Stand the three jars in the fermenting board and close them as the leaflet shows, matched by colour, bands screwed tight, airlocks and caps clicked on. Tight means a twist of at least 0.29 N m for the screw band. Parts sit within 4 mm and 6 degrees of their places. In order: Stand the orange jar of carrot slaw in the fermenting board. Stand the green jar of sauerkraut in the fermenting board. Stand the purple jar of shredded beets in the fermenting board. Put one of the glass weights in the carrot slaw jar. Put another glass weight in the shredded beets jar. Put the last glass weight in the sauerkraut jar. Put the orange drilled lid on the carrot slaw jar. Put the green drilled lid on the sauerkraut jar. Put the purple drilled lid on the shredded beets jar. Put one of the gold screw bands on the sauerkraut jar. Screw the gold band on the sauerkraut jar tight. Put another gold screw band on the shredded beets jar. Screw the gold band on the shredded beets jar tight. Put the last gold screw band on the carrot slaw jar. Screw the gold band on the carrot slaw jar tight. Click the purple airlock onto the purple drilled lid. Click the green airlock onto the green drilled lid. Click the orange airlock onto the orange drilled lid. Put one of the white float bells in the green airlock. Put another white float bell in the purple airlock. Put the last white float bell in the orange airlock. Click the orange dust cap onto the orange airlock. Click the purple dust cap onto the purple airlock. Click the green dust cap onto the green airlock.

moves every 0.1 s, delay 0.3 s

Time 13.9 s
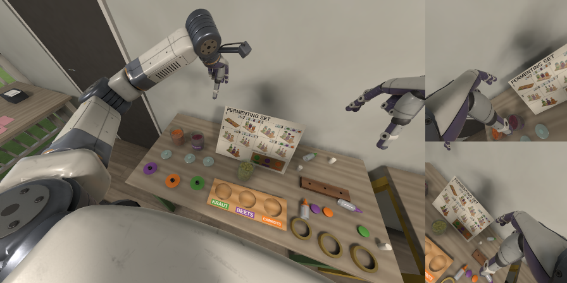C552 R591559308500600500510500599096t515488623i523606624m506606625r490540567l479539560e639551232 L510578376500600500464500407096t515512623i524395624m506394625r490460566l479461560e426564338 E520552

hold
hold
R509504495500497500500t500511501i501485501m500488500 L494508502500501500500t500499500i500501500m500501500
R518509491500494500500 L485517505
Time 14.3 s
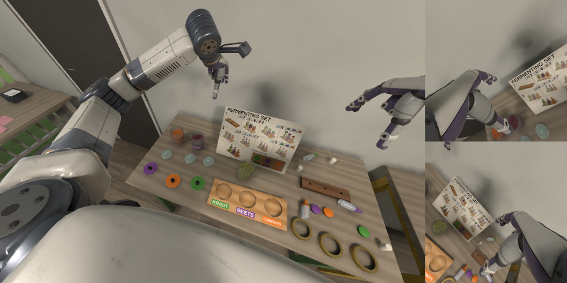C552 R591559308500600500510500599096t515488623i523606624m506606625r490540567l479539560e639551231 L510578376500600500464500407096t515512623i524395624m506394625r490460566l479461560e426564337 E520552

R530515485500490500500t500513501i500487500m500488500 L474529509500502500500
R537519481500487500500t500512500i500489500m500488500 L469534510500503500500
R543522478500486500500t500513500i500488500m500488500 L465540511500504500500
R545523478500485500500t500512500i500489500m500488500 L465541512500504500500
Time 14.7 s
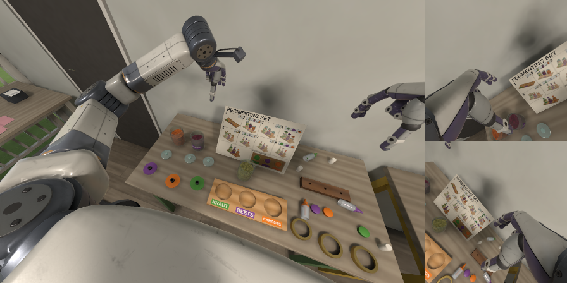C552 R599563304500600499500501600076t515501624i524590625m506593625r490540567l479539560e640553222 L503585378500600500462500407096t515511623i524396624m506395625r490460566l479461560e421567335 E520552

R545523478500485500500t500510500i500495500m500494500 L464542513500504500500
R546523479500485501500t500503500i500497500m500495500 L464542513500503500500
R545523479500485500500t500503500m500496500 L464541513500503500500
R545523479500485500500i500497500m500498500r500500499l500500499 L464542513500503500500e475503480
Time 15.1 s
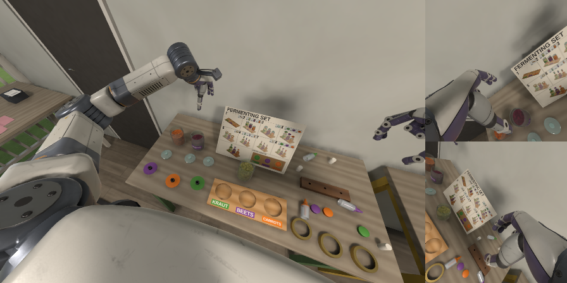C552 R617572295500600499480501598050t515515624i524578625m506581625r490540567l479539560e639553199 L489602383500600500457500410096t515511623i524396624m506395625r490460566l479461560e407572327 E520552

R544523479500485500500t500512498i499493499m500494498r500500497l500500498 L464542513500504500500
R542522480500486500500t500503500i500498500m500498500r500500499l500500499 L464542512501504500500
R535518483500488500500t500499500i500502500m501500500r500500501 L464542512500504500500
R525513488500491500500m500502501l500500501 L465541513500503500500
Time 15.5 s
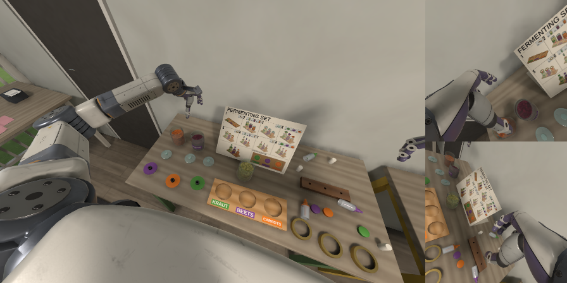C552 R632580288500600500463500593043t515518624i524575625m506577625r490540566l479539559e635549187 L477616388500600500454499411096t515511623i524396624m506395625r490460566l479461560e397574319 E520552

R514508493 L464542513500503500500
R505504498500498499500 L464542513501503500500
L464541512501503500500
R499499500 L466538512500503500500
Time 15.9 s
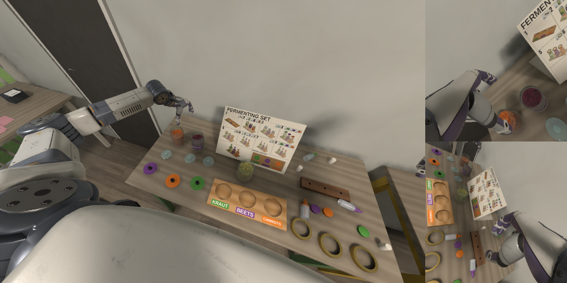C552 R643586282499600500452500588044t515517624i524576625m506577625r490540566l479539559e635548186 L463633393500600500449499414096t515511623i524396624m506395625r490460566l479461560e392576314 E520552

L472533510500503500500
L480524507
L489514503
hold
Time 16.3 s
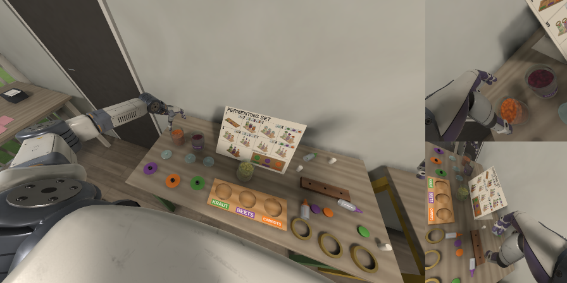C552 R643586282500600500451500587044t515517624i524576625m506577625r490540566l479539560e635548185 L450648398500600500446500416096t515511623i524396624m506395625r490460566l479461560e392579312 E520552

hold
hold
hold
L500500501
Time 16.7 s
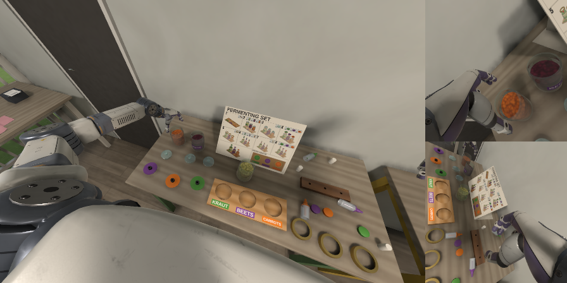C552 R643586282500600500451500587044t515517624i524576625m506577625r490540566l479539560e635548185 L447651399500600500445500416096t515511623i524396624m506395625r490460566l479461560e392580311 E520552

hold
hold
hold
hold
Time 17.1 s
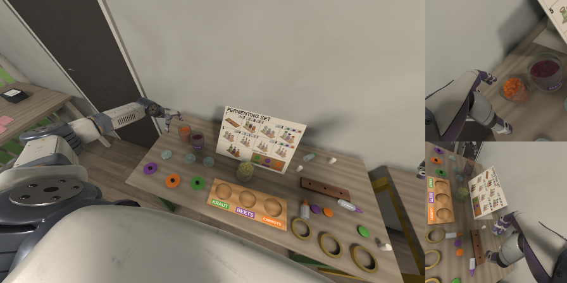C552 R643586282500600500451500587044t515517624i524576625m506577625r490540566l479539560e635548185 L447651399500600500445500416096t515511623i524396624m506395625r490460566l479461560e392580312 E520552

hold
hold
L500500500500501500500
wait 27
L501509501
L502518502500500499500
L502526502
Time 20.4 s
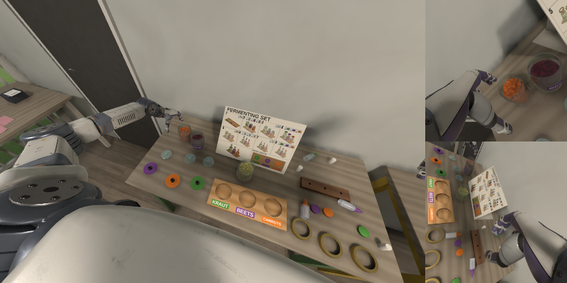C552 R643586282500600500451500587044t515517624i524576625m506577625r490540566l479539560e635548186 L447651399500600500445500417096t515511623i524396624m506395625r490460566l479461560e392580312 E520552

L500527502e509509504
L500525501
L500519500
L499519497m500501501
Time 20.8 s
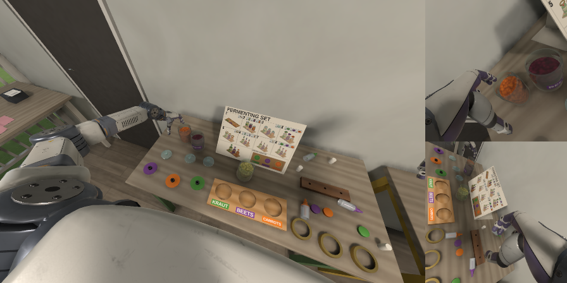C552 R643586282500600500451500587044t515517624i524576625m506577625r490540566l479539560e635548186 L448660400501600501445501417096t515511623i524396624m506394625r490460566l479461560e395584313 E520552

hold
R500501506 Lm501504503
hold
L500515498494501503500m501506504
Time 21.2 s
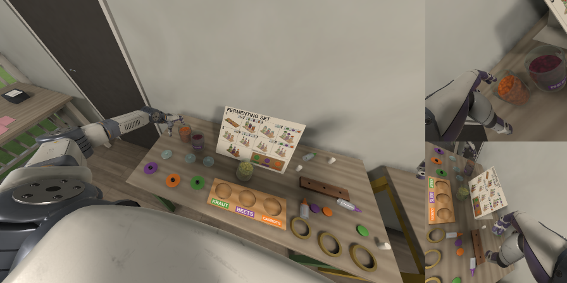C552 R643586282500600500451500587044t515517624i524576625m506577625r490540566l479539560e635548187 L447661402503600505445505417096t515511623i524396624m506392623r490460566l479461560e395585314 E520552

Lm501509504
Lm502511504
L500511496m502512504
L500505496m502512504
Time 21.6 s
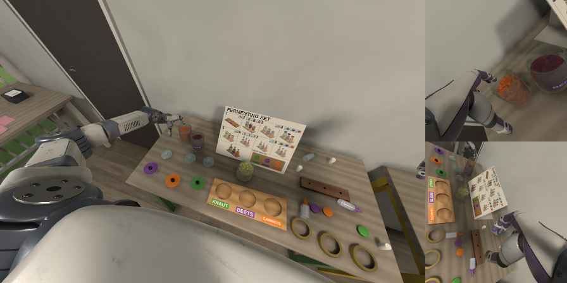C552 R643586282500600500451500587044t515517624i524576625m506577625r490540566l479539560e635548187 L447661402503600505445506417096t515511623i524396624m505389623r490460566l479461560e395585314 E520552

L499496496m501510503
L499485497m501509503
L498478497
L499474498m500498499
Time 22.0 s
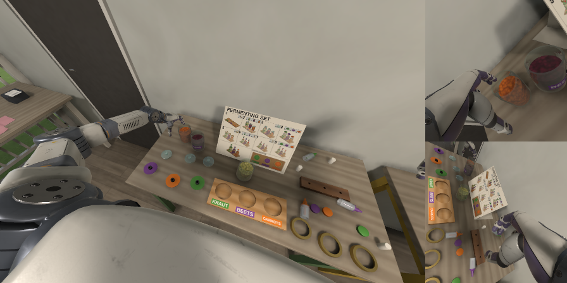C552 R643586282500600500451500587044t515517624i524576625m506577625r490540566l479539560e635548186 L447660400502600503445504417096t515511623i524396624m507396626r490460566l479461560e394584312 E520552

L499481498499500501500m499494497
Lm499493497
hold
hold
